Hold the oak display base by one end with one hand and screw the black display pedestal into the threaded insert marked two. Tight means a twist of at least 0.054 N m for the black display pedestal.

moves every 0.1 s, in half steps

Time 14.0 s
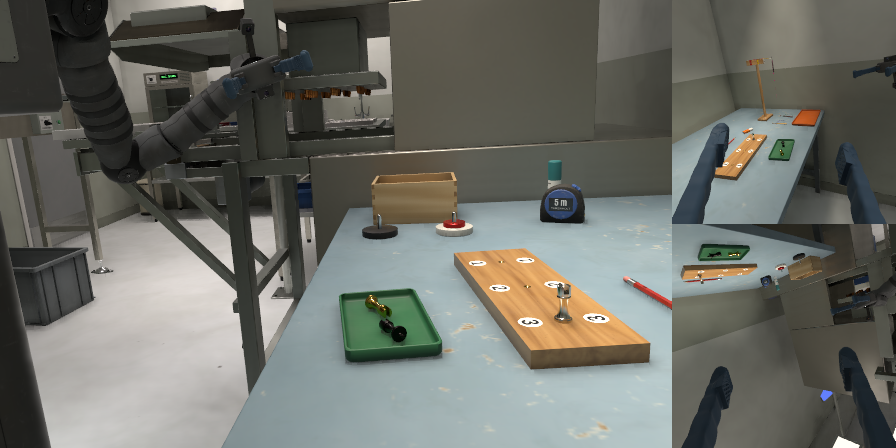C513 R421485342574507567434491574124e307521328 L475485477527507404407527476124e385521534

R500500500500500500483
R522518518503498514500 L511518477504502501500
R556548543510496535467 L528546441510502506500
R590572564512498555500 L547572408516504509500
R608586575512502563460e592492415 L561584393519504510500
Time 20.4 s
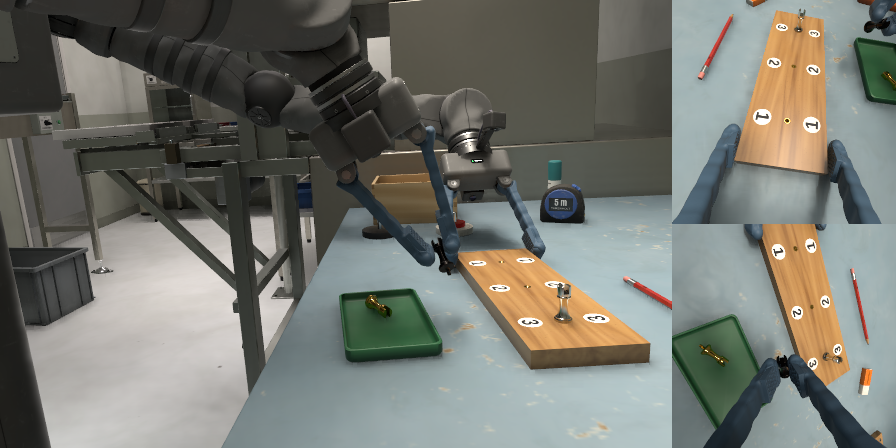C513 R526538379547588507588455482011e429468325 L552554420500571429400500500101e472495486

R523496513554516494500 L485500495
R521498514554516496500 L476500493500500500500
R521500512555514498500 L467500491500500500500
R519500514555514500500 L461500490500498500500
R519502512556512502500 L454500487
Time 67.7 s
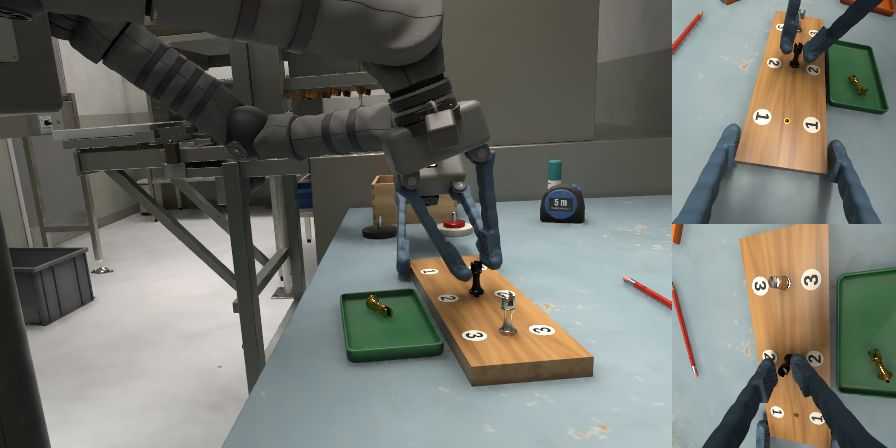C513 R537545386529596502407529478018e439465362 L535554416503571429400500496100e459509500

R500500498459360499500
R500500498461366498500
R500500502471402498500
hold
R500500500
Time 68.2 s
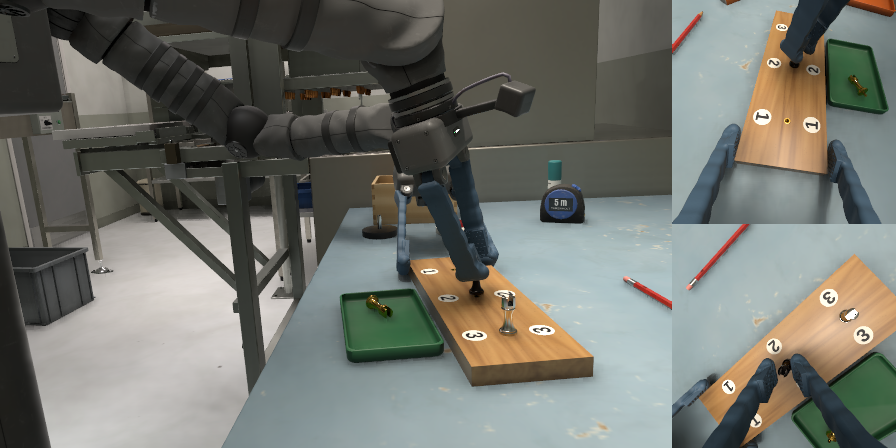C513 R537546385529596503454516413018e439465362 L535554416503571429400500496100e459509500

hold
hold
hold
R500500500513544501491
R500500500527586502500
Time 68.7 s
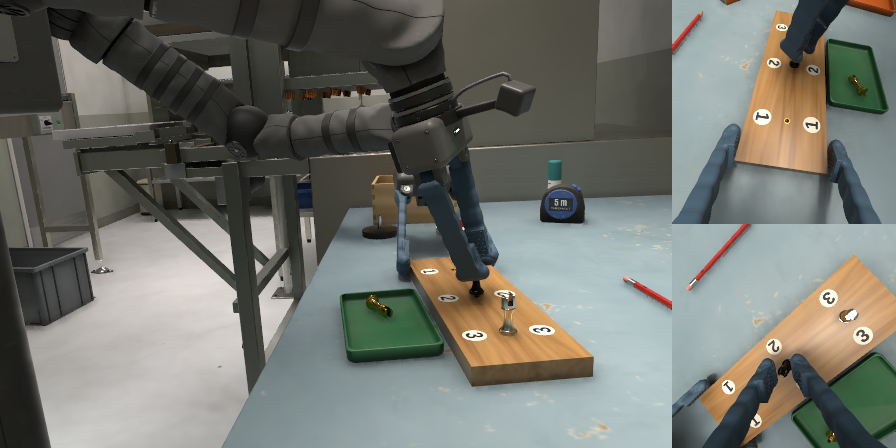C513 R537545385529596503452517414018e439465362 L535554416503571429400500496100e459509500

R500500500538620504500e499510504
R500500500540632504500e498512502
R500500500540638504500
R500502500540638504500
R500504500540638504500
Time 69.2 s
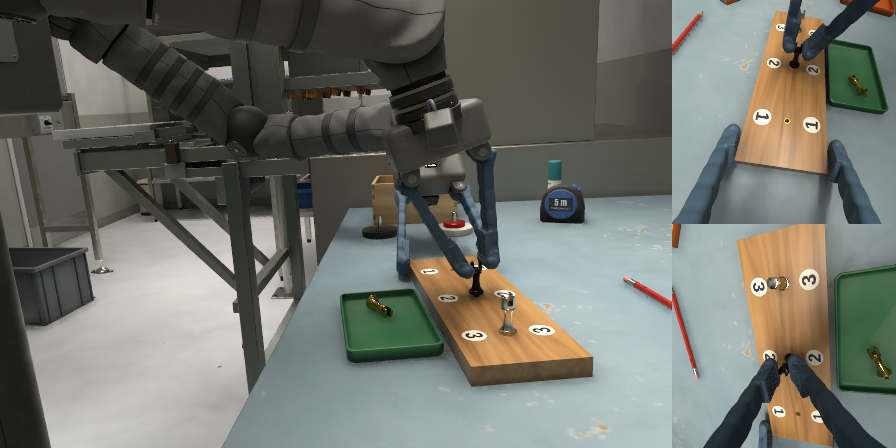C513 R537545385528596503404528501011e439466362 L535554416503571429400500496100e459509500

R500504500542638503500
R500504500539638502500
R500504500540638504500
R500504500540638504500
R500504500542638503500
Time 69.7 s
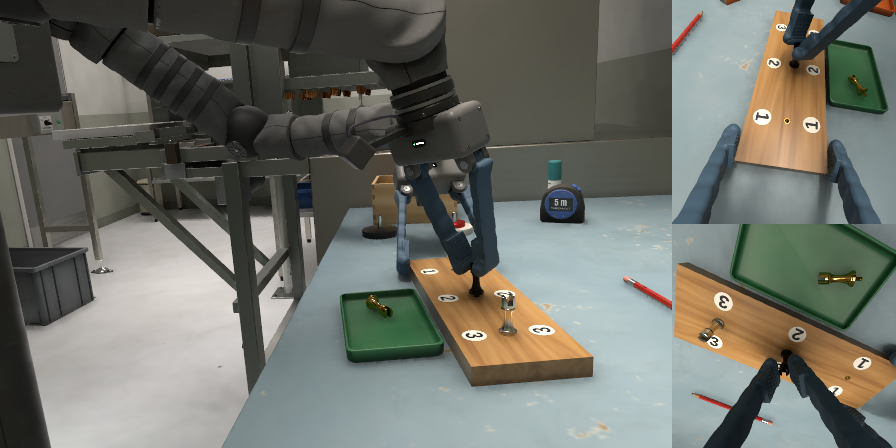C513 R537545385528596503450512586011e439467363 L535554416503571429400500496100e459509500

R502504500539638502500
R502504500539638502500
R502502500540638504500
R502502500540638504500
R502502500540638504500
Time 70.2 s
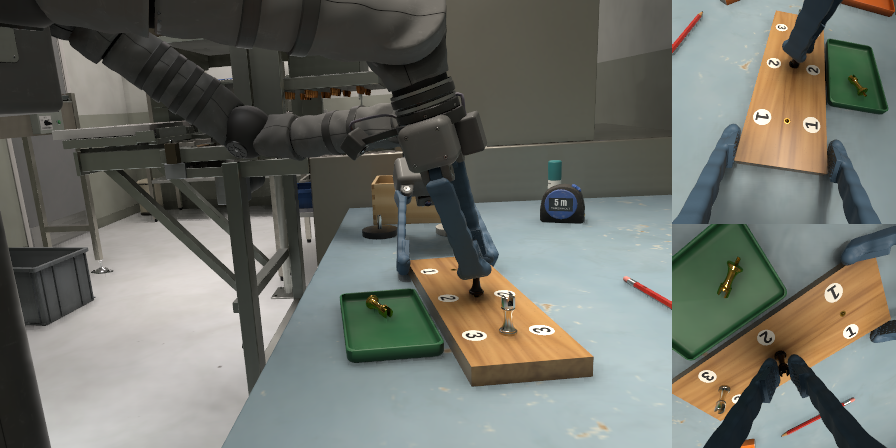C513 R537545385527596503544485589011e439467364 L535554416503571429400500496100e459509500

R500502500539638502500
R500500498541638501500
R500500498541638501500
R500500498542638503500
R500500500542638503500
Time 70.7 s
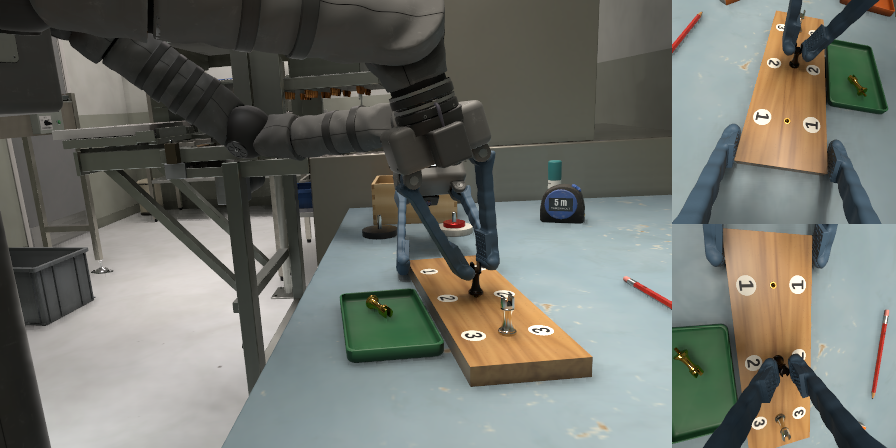C513 R537545385528596503596472507012e439468363 L535554416503571429400500496100e459509500

R502502500542638503500
R502502500542638503500
R500500500540638504500
R500500500535624503510e496512501
R500500500515550501506
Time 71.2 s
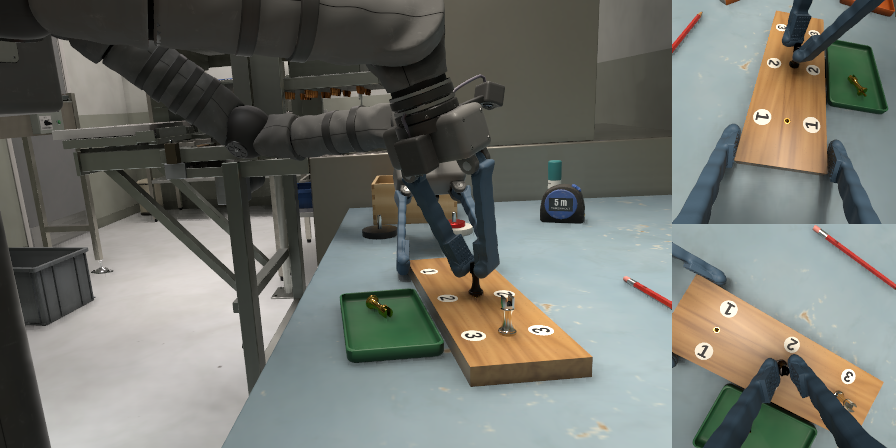C513 R537546385528596503560485422011e438470363 L535554416503571429400500496100e459509500

R500500500489466498500
R502500500471400498500
R500500500462372496500
R500500502460362496500
R500500500458360497500
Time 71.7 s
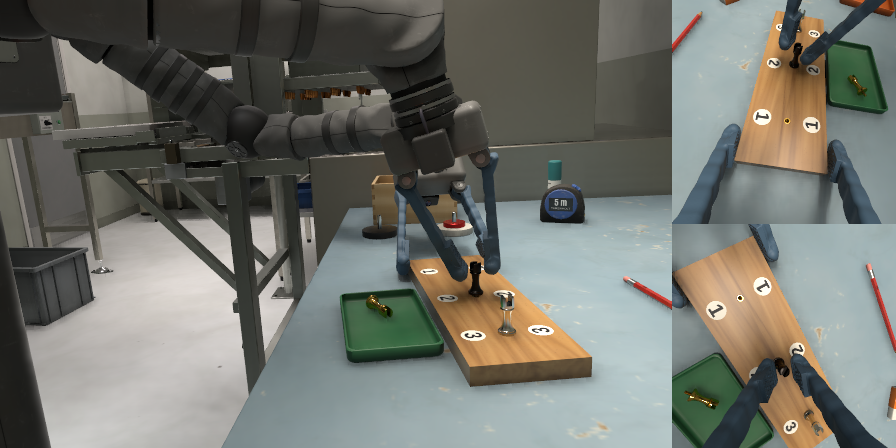C513 R537546385528596503595473482018e438470363 L535554416503570429400500496100e459509500

R500500500458360497500
R500498500458360497500
R500500500458358497500
R500500500458358497500
R500500500458358497500
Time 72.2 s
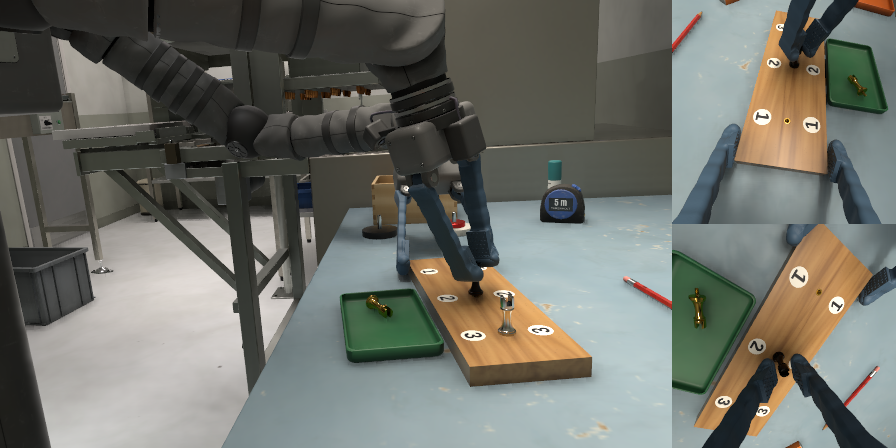C513 R537546385528596503562480576018e439468363 L535554416503571429400500496100e459509500

R500500500458360497500
R502500500458360497500
R502500500458360497500
R500500500458360497500
R500500500458360497500
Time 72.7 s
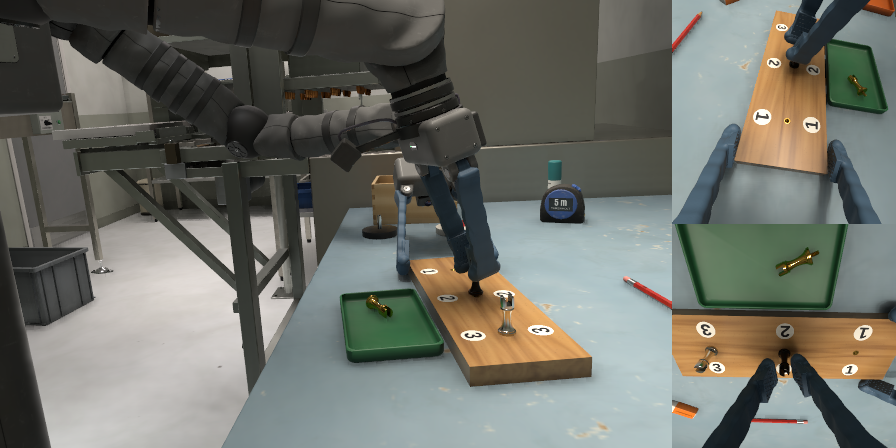C513 R537546385528596502468507594018e439467363 L535554416503571429400500496100e459509500

R500500500459360499500
R500500500459358499500
R500500500459358499500
R500500500460358496500
R500500500460360496500
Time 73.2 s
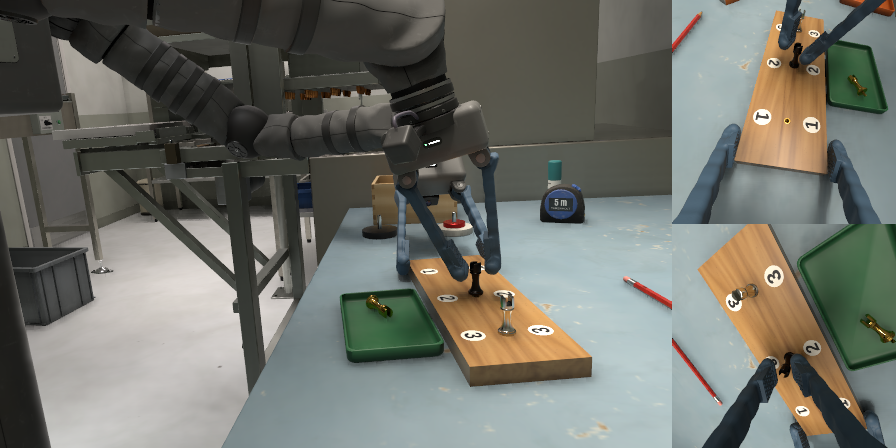C513 R537546385528596502406527519018e439466363 L535554416503571429400500496100e459509500

R500498500460360496500
R500498500458360497500
R500500500458360497500
R500500500458358497500
R500500500463374498491
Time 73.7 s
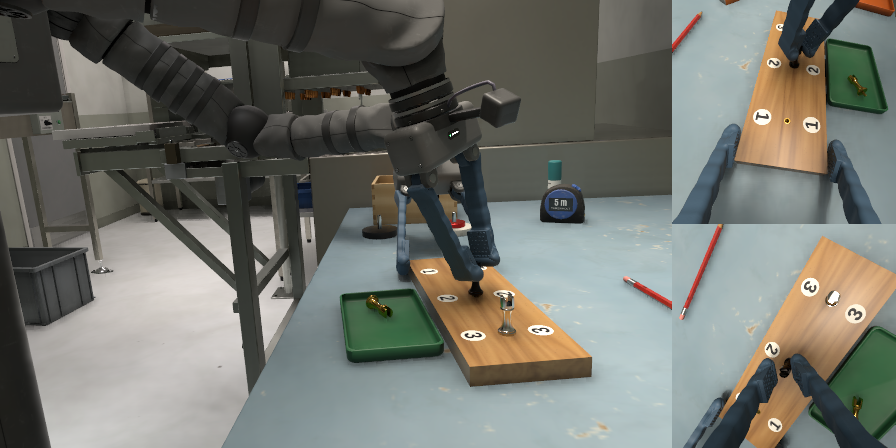C513 R537546385529596503437521425018e439465362 L535554416503571429400500496100e459509500

R500500500485448499500
R500500500511534502500
R500500500529600502500
R500500500538628504500
R500500500540638504500e498510498
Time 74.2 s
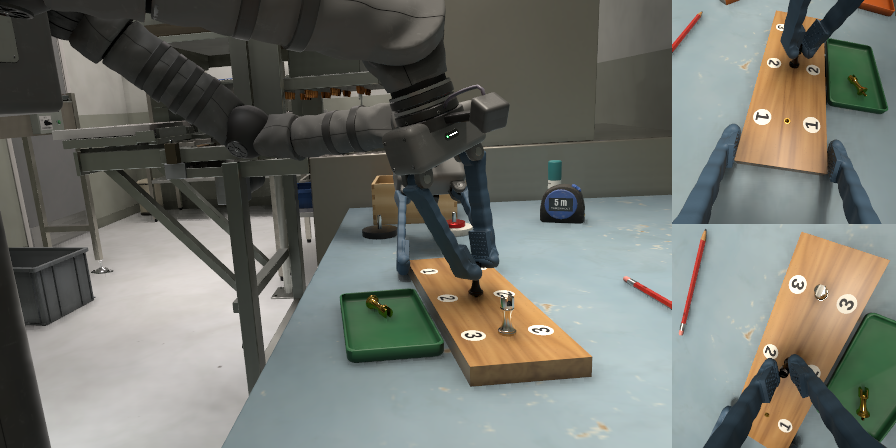C513 R537545385528596503416526453012e439465363 L535554416503571429400500496100e459509500

R500500500542640503497
R500502500542640503497
R500502500542640503505
R502502502541640501500
R502502500541642501500
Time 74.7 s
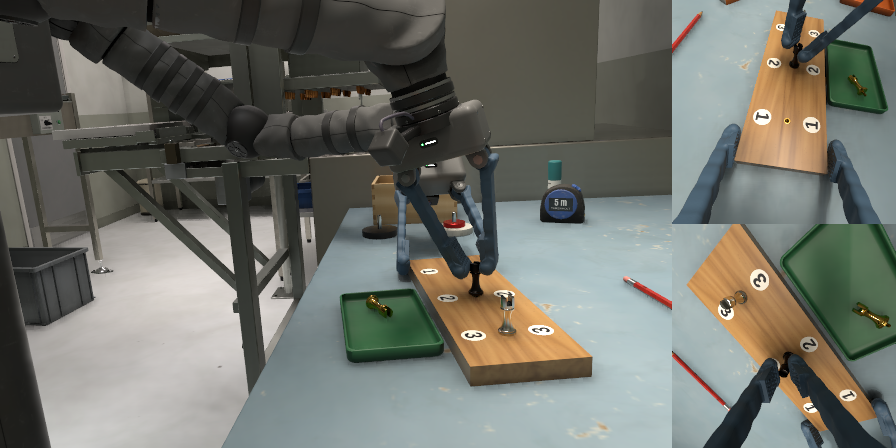C513 R537545385528596503418522552012e439467363 L535554416503571429400500496100e459509500

R502502500541642501500
R502502500542642503500
R502500500542640503500
R500500500540640504500
R500500500540640504500
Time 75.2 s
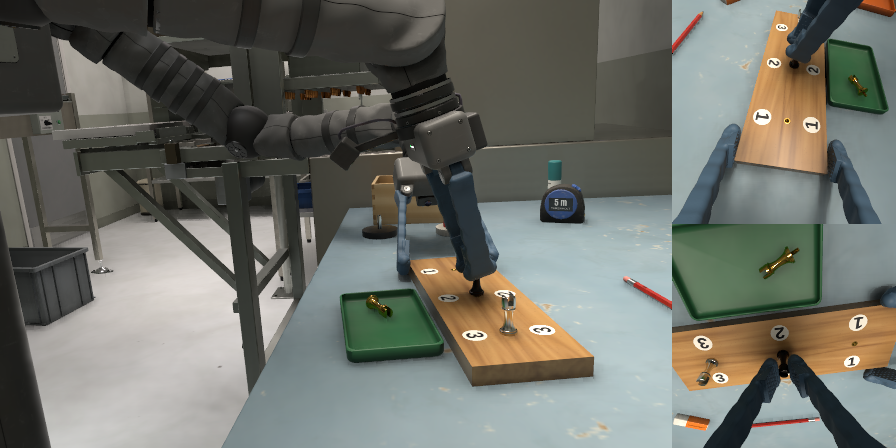C513 R537546385528596503501497600011e439467363 L535554416503571429400500496100e459509500

R500500500540640504500
R500500500542642503500
R500500500542642503500
R500500498542642503500
R500500498542640503500
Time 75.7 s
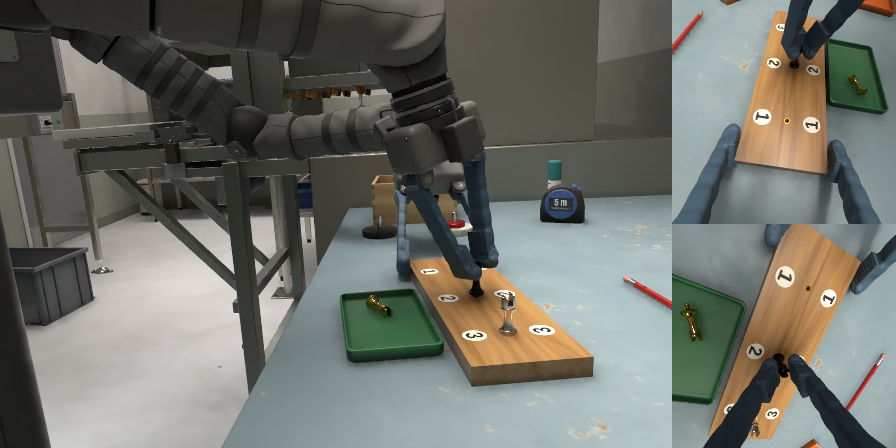C513 R537546386528596503584475549012e439468364 L535554416503570429400500496100e459509500

R500500498542640503500
R502500498542640503500
R502500498542642503500
R502500500542642503500e497514495
R500500500541642501500
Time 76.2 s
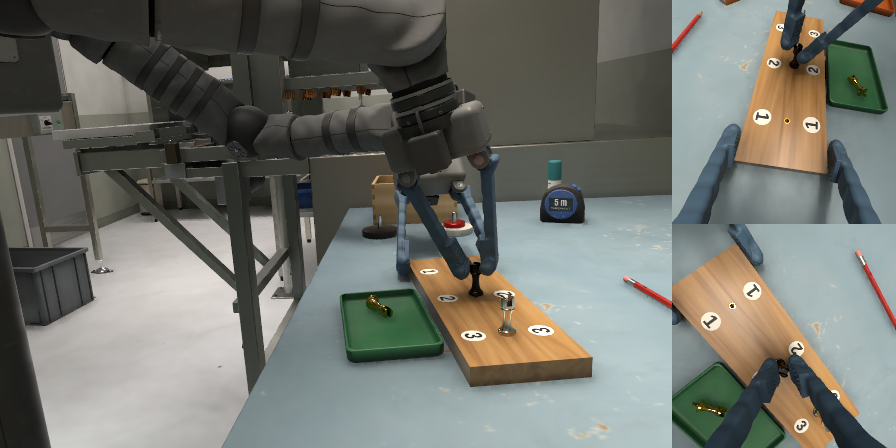C513 R537546385528596503583478449012e439469364 L535554416503570429400500496100e459509500

R500500500539634502500
R500500500527596502500
R500500500516554501500
R500500500506520501500
hold
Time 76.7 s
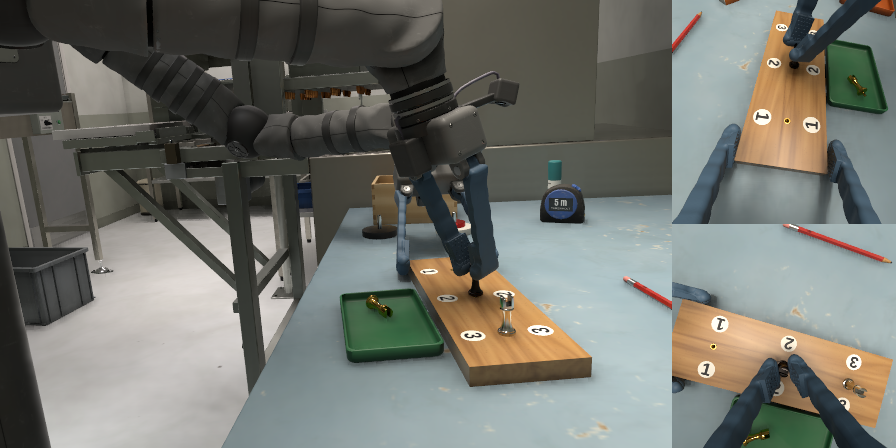C513 R537546385529596503546489412011e438471362 L535554416503571429400500496100e459509500

hold
hold
R500500500487456499510
R500500500475414497506
R500500500465378497500
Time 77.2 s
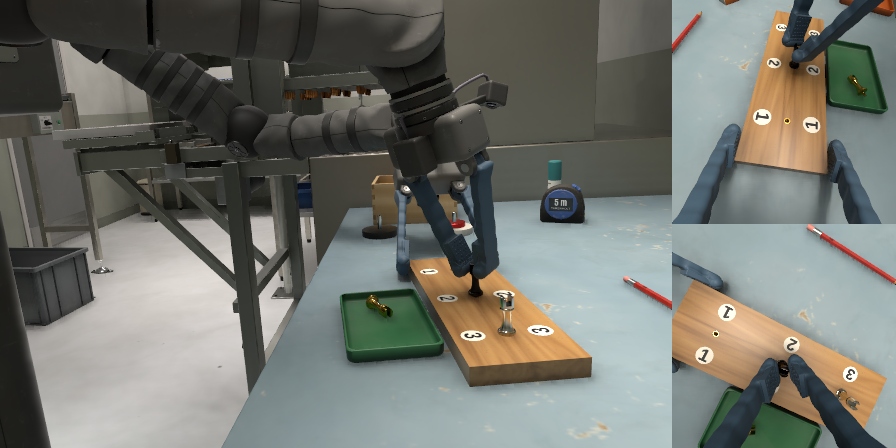C513 R537546385528596504568483429011e438471363 L535554416503571429400500496100e459508500

R500500500460366496500
R502500500458364497500
R500500500458362497500
R502500500458362497500
R500500500460362496500
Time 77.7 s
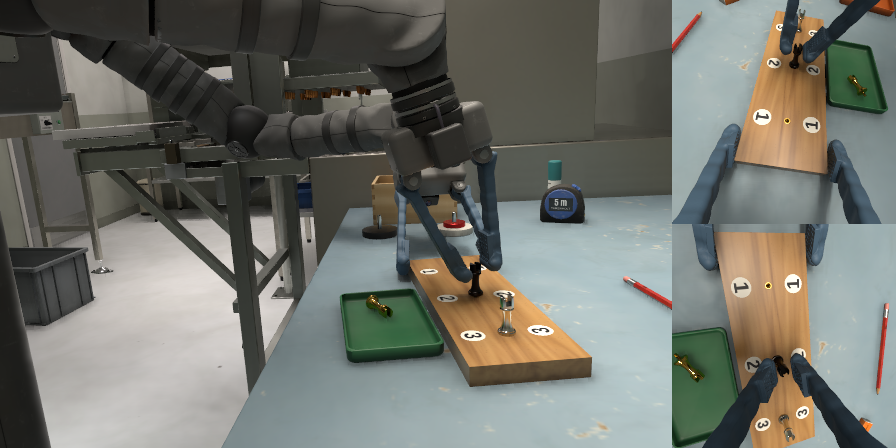C513 R537546385528596503594472522017e439469364 L535554416503571429400500496100e459508500

R500500500460362496500
R500500500460362496500
R500500500460362496500
R500500500460362496500
R500500500460362496500
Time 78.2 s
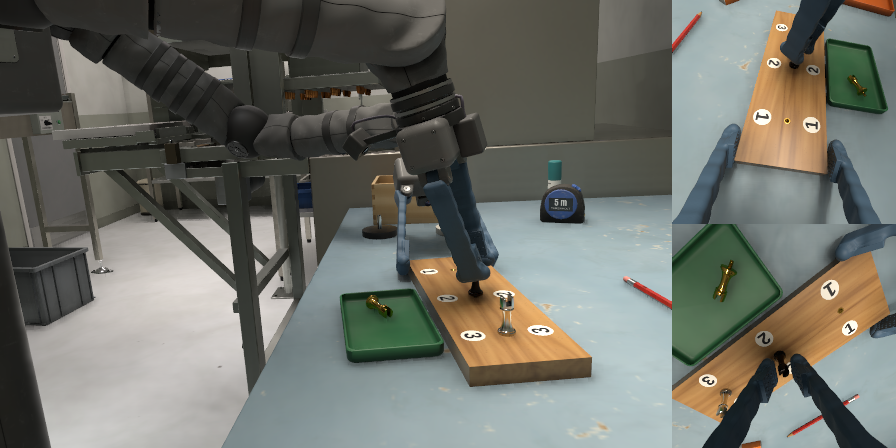C513 R537546385528596503531488594017e439468364 L535554416503571429400500496100e459508500

R502500500458362497500
R500500500458362497500
R500500500458362497500
R500500498460362496500
R500500500460362496500
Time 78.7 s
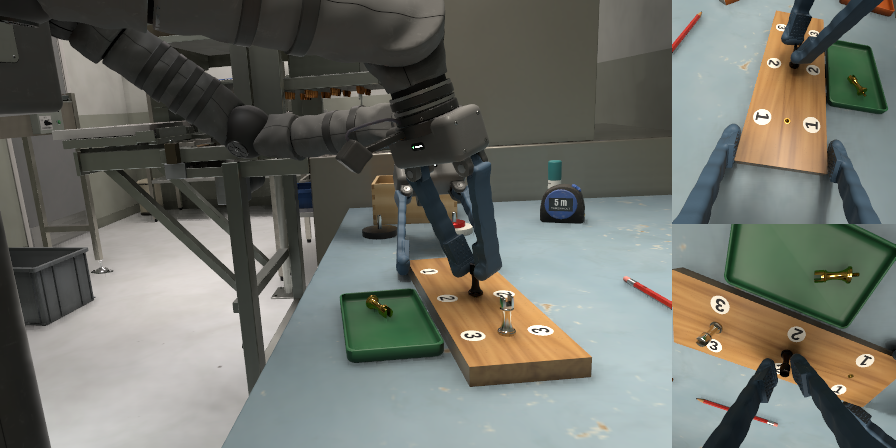C513 R537546385528596502439516577017e439467363 L535554416503571429400500496100e459508500

R500500502460362496500
R500500500460362496500
R500500500459362499500
R500500498458362497500
R500498500458362497500
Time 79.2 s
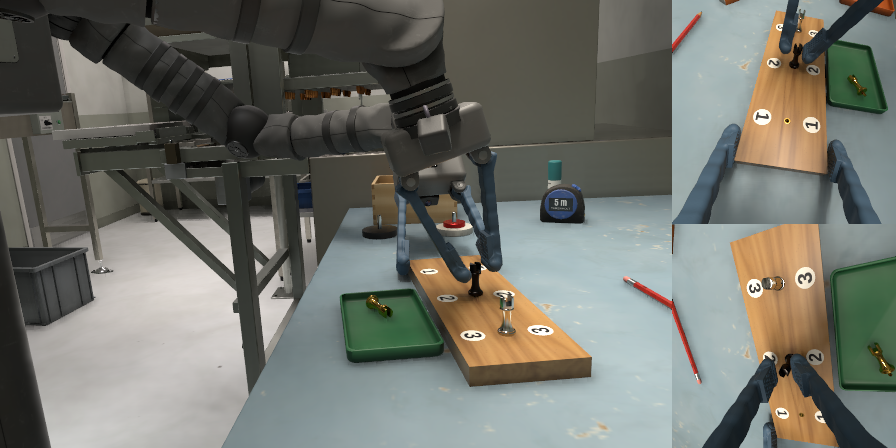C513 R537546385529596502405529486017e439466362 L535554416503571429400500496100e459508500

R500500500460362496500
R500500500461362498500
R500500500463376498491
R500500500485448499500
R500500500511534502500
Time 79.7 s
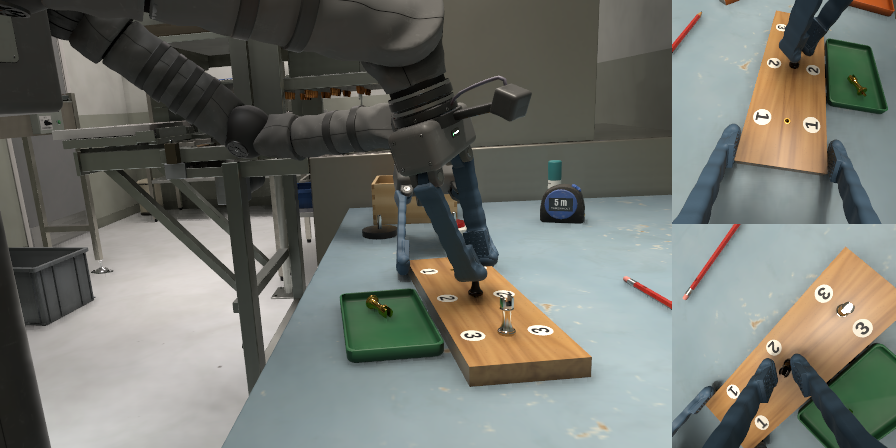C513 R537546385529596503442520421017e439465362 L535554416503571429400500496100e459508500

R500500500529600504500
R500500500538628504500
R500500502540638504500e498510500
R500500502541640501500
R500500502541640501500
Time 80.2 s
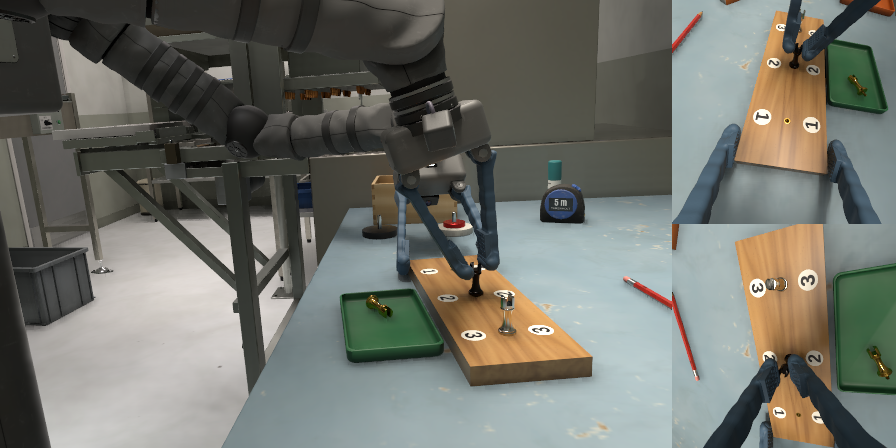C513 R537545385528596502404528503011e439466363 L535554416503571429400500496100e459509500

R502504500542640503500
R502504500542640503500
R502504500542642503500
R502506500542642503500
R502506500542642503500
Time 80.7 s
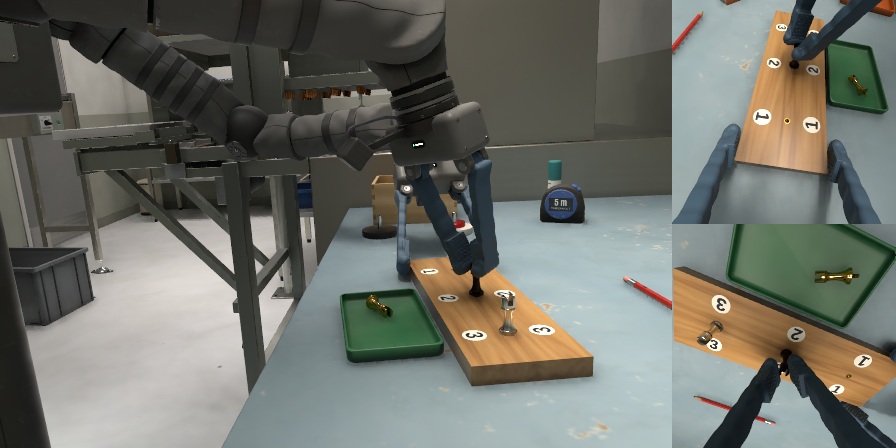C513 R537545385528596503453511588011e439467363 L535554416503571429400500496100e459509500

R502504500540640504500
R500504500540640504500
R500504500540640504500
R500502498541642501500
R502502498542642503500
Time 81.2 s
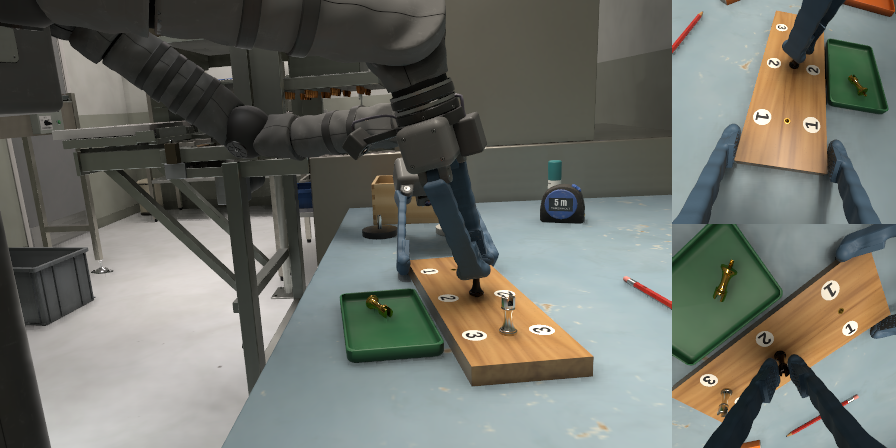C513 R537546386528596503549483586011e439467364 L535554416503571429400500496100e459509500

R502502498542642503500
R502502498542640503500
R500502498542640503500
R500502498542640503500
R500502498542642503500
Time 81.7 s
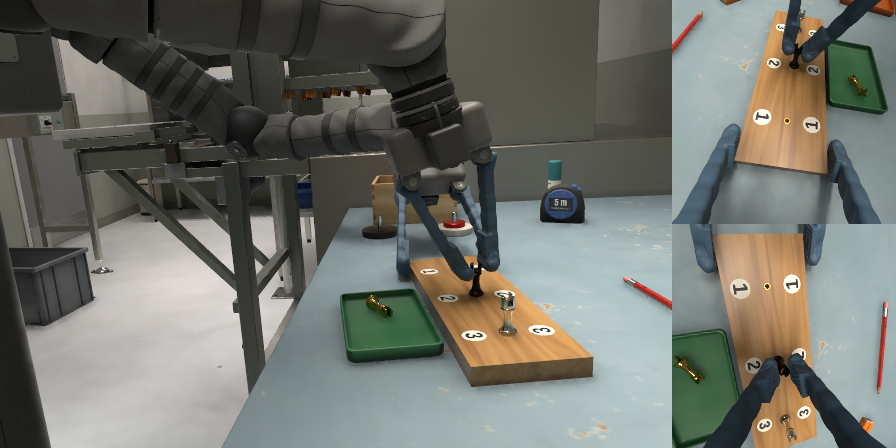C513 R537546385528596503596472500012e439468363 L535554416503570429400500496100e459509500

R500502500542642503500
R500502500542642503500e498514498
R500500500542640503500
R500500500537626502510
R500500500515554501506
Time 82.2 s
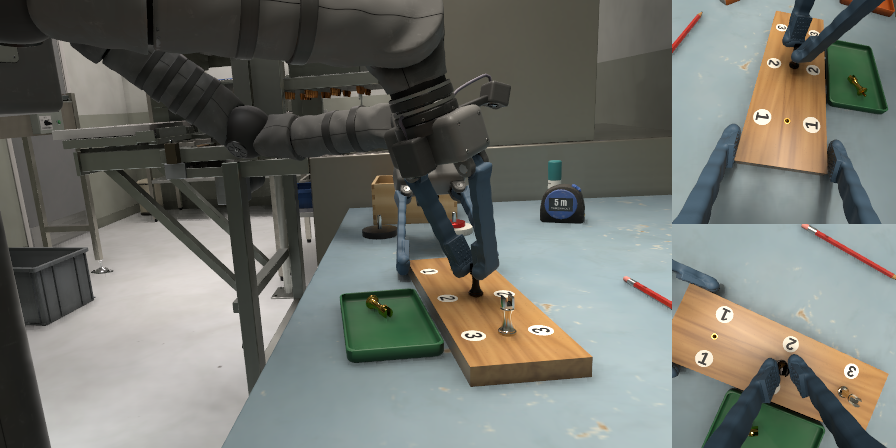C513 R537546385528596503552487416011e438470363 L535554416503570429400500496100e459509500

R500500500492470500500
R500500500471404498500
R502500500463374498500
R500500500460366496500
R500500500460364496500
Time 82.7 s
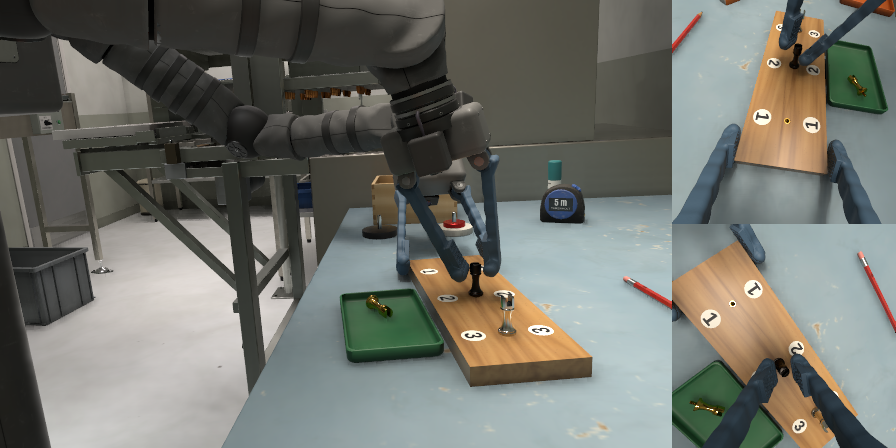C513 R537546385528596503592474470018e438469364 L535554416503570429400500496100e459509500

R500498500460364496500
R500500500460364496500
R500500500460364496500
R500500500460364496500
R500500500460364496500
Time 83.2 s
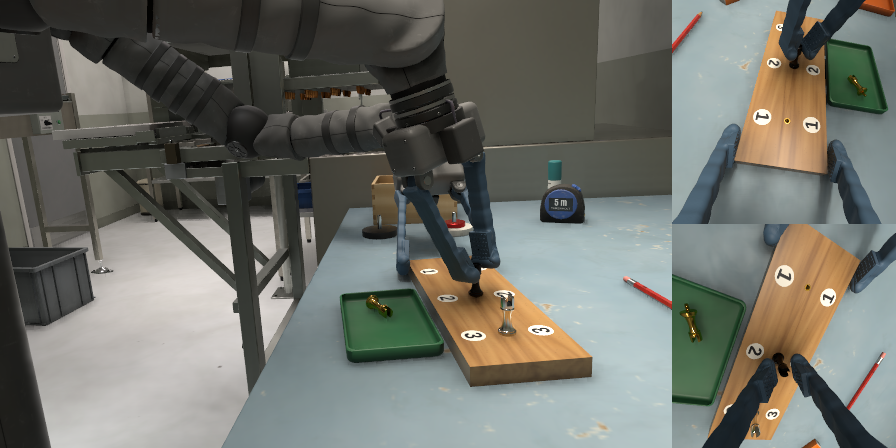C513 R537546385528596503578475557018e439468363 L535554416503570429400500496100e459509500

R500500500460364496500
R502500500460364496500
R502500500458364497500
R500500500458364497500
R500500500458364497500
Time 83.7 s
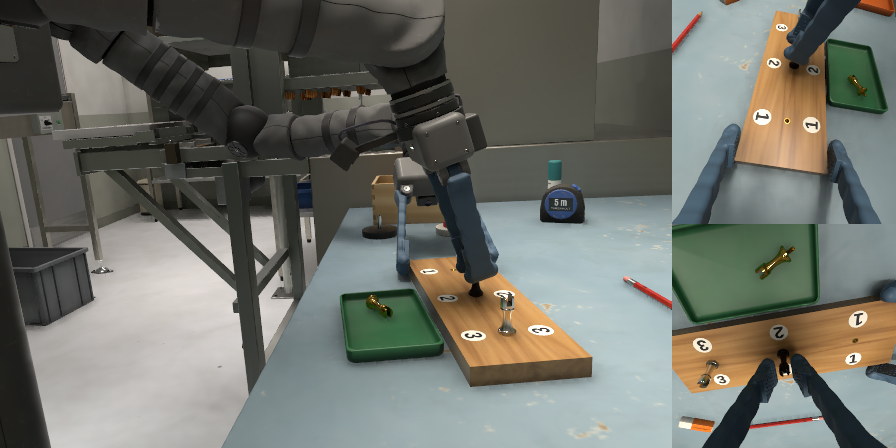C513 R537546385528596502486502599018e439467363 L535554416503571429400500496100e459509500

R500500500461364498500
R500500500461364498500
R500500500461364498500
R500500502460364496500
R500500500460364496500
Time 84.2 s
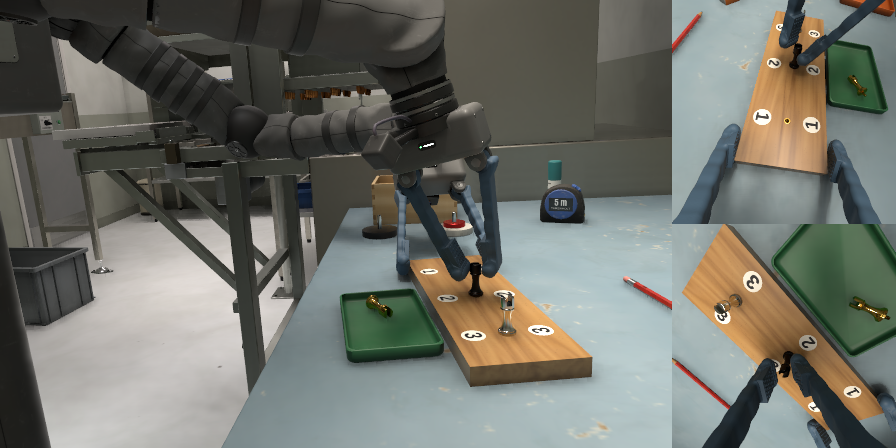C513 R537546385528596502412525541018e439466363 L535554416503571429400500496100e459509500

R500500500460364496500
R500500500460364496500
R500500500460362496500
R500500500460362496500
R500500498461370498500
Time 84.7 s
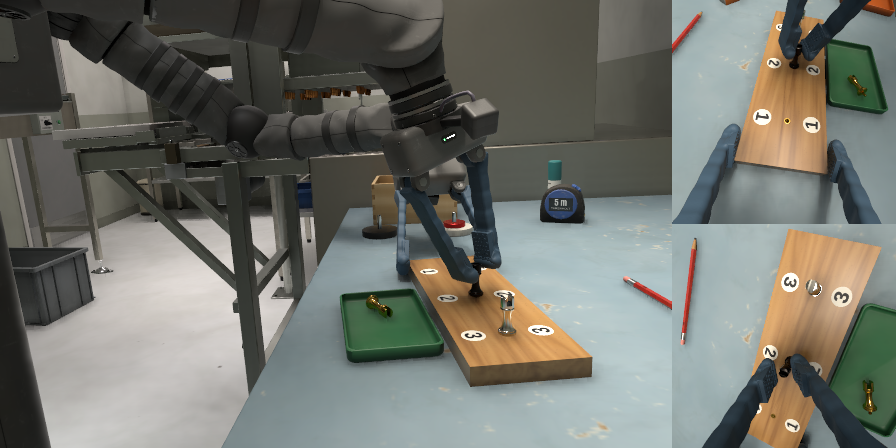C513 R537546385529596503421526445018e439465362 L535554416503571429400500496100e459509500

R500500500471408498500
R500500500484448499500
hold
hold
hold
